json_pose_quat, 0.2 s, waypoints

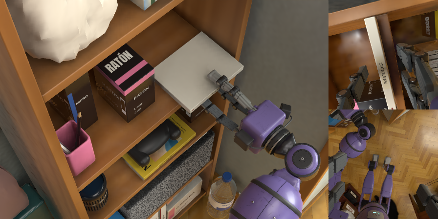R 420 33 594, 0 0 -100, 0 -100 0, 128. L 651 304 278, 71 70 0, -1 0 -100, 61. Camera 30 404 1267, 49 1 -87, 3 -100 0
{"right": {"position": [0.420, 0.033, 0.594], "rotation": [0.000, -1.000, 0.000, 0.000], "gripper": 0.128}, "left": {"position": [0.651, 0.304, 0.278], "rotation": [0.652, -0.653, 0.274, -0.270], "gripper": 0.061}}

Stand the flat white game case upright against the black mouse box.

{"left": {"rotation": [0.652, -0.653, 0.271, -0.273], "gripper": 0.021}}
